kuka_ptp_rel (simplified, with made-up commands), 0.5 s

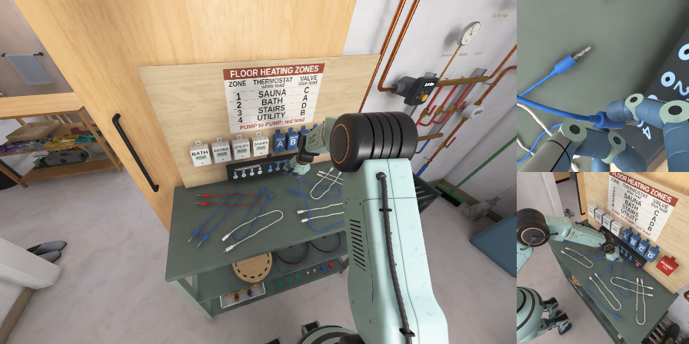R joints 16 35 88 10 29 -14, 614 -170 98, 37 -6 -93, 92 -14 37, 21, tips 0 28 100, 14 5 134, -12 4 134. Torso joints 277. Base. Camera 53 186 685, 72 -21 -66, -29 -96 0

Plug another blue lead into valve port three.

PTP_REL {A1 -0.86, A2 9.53, A3 -11.10, A4 3.72, A5 2.55, A6 -9.02}
GRIP(6.0)
